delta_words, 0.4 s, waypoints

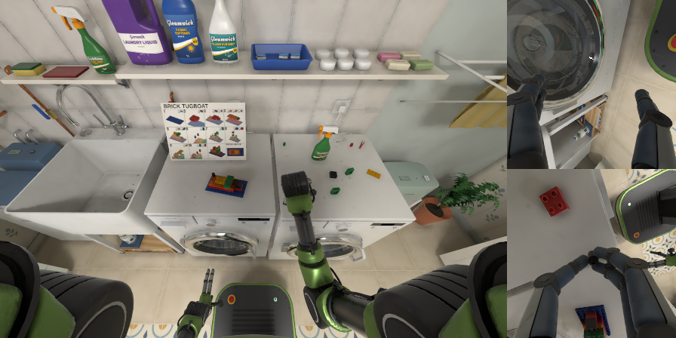R 151 673 364, 0 100 0, -34 0 -94, 4, tips 0 -12 145, 12 12 147, -12 6 146. L -220 1083 96, 0 69 72, 0 72 -69, 126, tips 0 75 145, 12 -74 147, -12 -74 147. Base. Head 0 52. Camera 1595, 0 78 62, 100 0 0

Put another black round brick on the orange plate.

R left 156 up 15 away 24 tipnear 2 cw 7 tipleft 1 close 4t500507497i500492497m500497499 L right 0 B500500500
